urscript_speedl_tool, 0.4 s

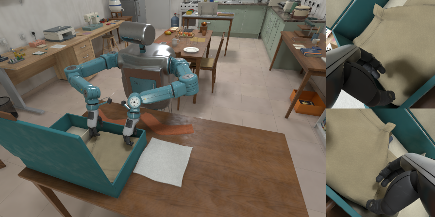R -380 697 736, 6 96 26, -22 26 -94, 41, tips 15 19 124, 21 75 125, 4 75 125. L -181 698 671, 11 96 24, 38 -26 89, 41, tips 15 -19 124, 21 -75 125, 4 -75 125. Base. Camera 1592, -1 60 80, 100 2 0

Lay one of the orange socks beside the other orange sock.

speedl(in_tool([0.002, -0.036, -0.070, -0.15, 0.00, 0.00]), a=5) # right
rq_move(125) # right
set_thumb([0.000, -0.006, 0.000]) # right
set_index([0.000, 0.007, 0.000]) # right
set_middle([0.000, 0.006, 0.000]) # right
speedl(in_tool([0.002, 0.036, -0.072, 0.14, 0.01, 0.00]), a=5) # left
rq_move(124) # left
set_thumb([0.000, 0.006, 0.000]) # left
set_index([0.000, -0.008, 0.000]) # left
set_middle([0.000, -0.009, 0.000]) # left
set_base([0.000, 0.000, 0.000])
